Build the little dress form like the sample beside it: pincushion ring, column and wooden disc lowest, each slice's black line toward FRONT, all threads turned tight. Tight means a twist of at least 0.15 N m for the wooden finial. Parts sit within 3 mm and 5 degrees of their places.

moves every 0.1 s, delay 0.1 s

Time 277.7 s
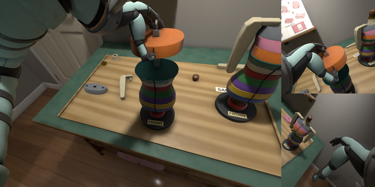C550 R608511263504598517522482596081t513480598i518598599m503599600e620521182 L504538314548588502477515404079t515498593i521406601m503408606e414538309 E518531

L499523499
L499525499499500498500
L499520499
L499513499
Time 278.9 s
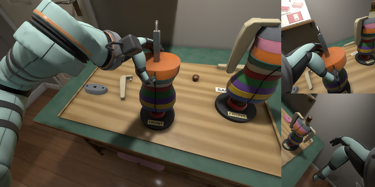C550 R608511264504598517522482596081t513480598i518598599m503599600e620521182 L504552314554584500478514403081t516498593i522401598m503397603e410551308 E518531

Lt499500500i501487491m500489493
Li501487490m500493496
Li500491492m500496498
Lt500499500m500497498
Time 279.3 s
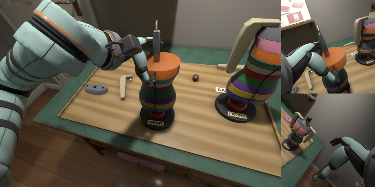C550 R608511264504598517522482596081t513480598i518598599m503599600e620521182 L504552314555584500478514403081t515499593i524387588m503380593e410552308 E518531

Lm500498499
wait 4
L500499500
hold
hold
L495495497
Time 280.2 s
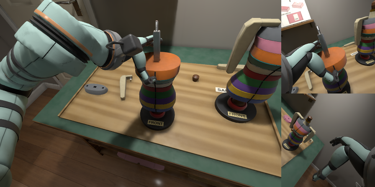C550 R608511264504598517522482596081t513480598i518598599m503599600e620521182 L504552314555584500478514403081t516499593i524382583m503377591e410552308 E518531

L491490494
L486480494e491489496
L482472497i499500501m500499499e488486494
L483475499i498501502
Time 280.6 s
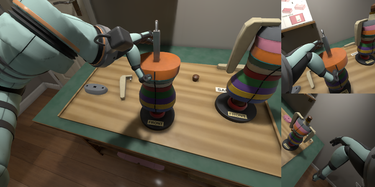C550 R608511263504598517522483596081t513480598i518598599m503599600e620521181 L501547312555584500479514403081t516498593i524382583m503377591e407548307 E518531

L488481499
L494490499i499500502
L498496499i499500501
hold
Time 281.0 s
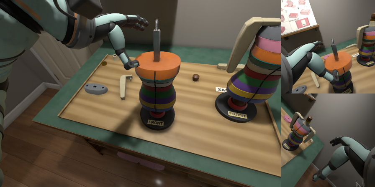C550 R608511263504598517522482596081t513480598i518598599m503599600e620521182 L496540312555584500478514403081t516498593i523383585m503376591e403543304 E518531

hold
L496491505t497494498i494518512m500520512
L493484513t497494499i491542512m500564510
L489484525501501503500t498493499i492542510m501582480
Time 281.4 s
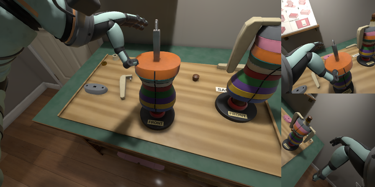C550 R608511263504598517522483596081t513480598i518598599m503599600e620521182 L495538313555584500478514403081t515497593i520387589m503380594e403542304 E518531

L487487538502502506500t500488498i498532507m502562458e504507503
L488494548503502508500t500499500i499507497e510513507
L491502553504503509500t500503500i500501494e516516510
L497511554505503510500e522518512
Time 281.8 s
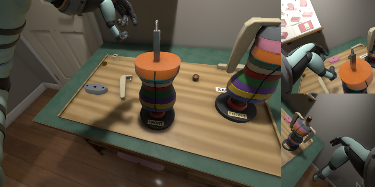C550 R608511263504598517522482596081t513480598i518598599m503599600e620521182 L491533329548588500475514404028t513487592i513430601m505463567e404544305 E518531

L503518552505502510500t500501500i500500499m500500499e526519512
L509524548506502510500t500491499i500509500m500500498
L514529545506502509500t500501500i500501498m500499500
L519534541505502509500m500500501
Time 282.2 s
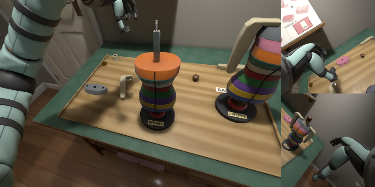C550 R608511263504598517522482596081t513480598i518598599m503599600e620521181 L491540350536593503468515406032t513491592i513429595m505464562e414552310 E518531

L523537537505502508500m500500501
L525539532505502507500t500502500
L527541528505502507500
L529542525505501506500
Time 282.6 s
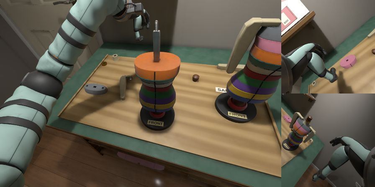C550 R608511263504598517522483596081t513480598i518598599m503599600e620521181 L500558369523597508462517409033t513492592i513429593m505463562e428560313 E518531

L529543521504501505500
L528542517503501503500
L526541514
L520537509502500500500
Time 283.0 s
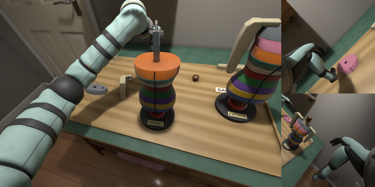C550 R608511263504598517522482596081t513480598i518598599m503599600e620521181 L513577380516598512459517411033t513492592i513429593m505463562e440566313 E518531

L514531505
L508523502
L502516500
L500508499
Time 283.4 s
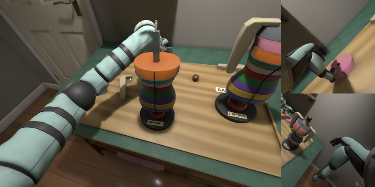C550 R608511263504598517522482596081t513480598i518598599m503599600e619521181 L519591383515598513458519411033t513492592i513429593m505463562e446571311 E518531

hold
hold
hold
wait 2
L498498498
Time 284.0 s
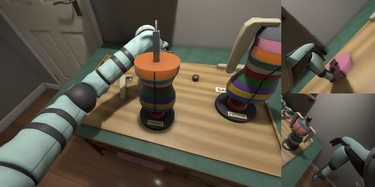C550 R608511263504598517522482596081t513480598i518598599m503599600e620521181 L520594383516598514459519411033t513492592i513429593m505463562e447572311 E518531

hold
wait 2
Li505507504m500503504
Lm500498509
Li504496503m499495511
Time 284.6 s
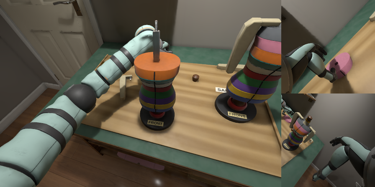C550 R608511263504598517522482596081t513480598i518598599m503599600e620521181 L520593383516598514459519411033t513492592i513429593m505464563e446573311 E518531

Li502487501m499494511
Li501487501m499493510
Li501491501m500492510
Li500494501m500490510
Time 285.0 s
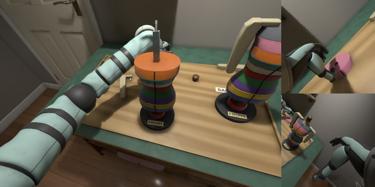C550 R608511263504598517522482596081t513480598i518598599m503599600e620521181 L520593383516598514459519411038t513492592i519423598m504459577e446573311 E518531

Li500495501m500489509
Li500495501m500488508
Li500495501m500487507
Li500495501m500486506
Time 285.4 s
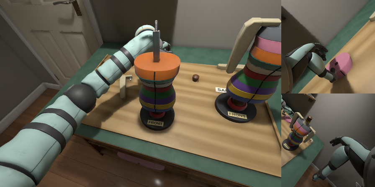C550 R608511263504598517522482596081t513480598i518598599m503599600e620521181 L520593383516598514459519411047t513492592i519416599m504448588e446573311 E518531

Li500495500m500485505
Li500494500m500484503
Li500494499m500484502
Li501494499m500487501
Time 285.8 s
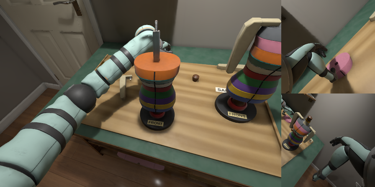C550 R608511263504598517522482596081t513480598i518598599m503599600e620521181 L520593383516598514459519411061t513492592i519409600m504427597e446573311 E518531

Li501494499m500490502
Li501495499m500493502
Li500494498m500494502
Li500494497m500494501
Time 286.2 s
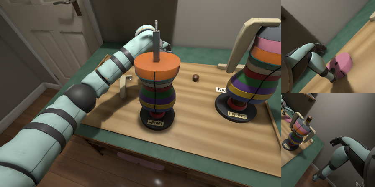C550 R608511263504598517522482596081t513480598i518598599m503599600e620521181 L520593383516598514459519411073t513492592i520400598m504413599e446573311 E518531

Li500494496m500494501
Lm500494501
L499499499m500494501
L499506499m500494500
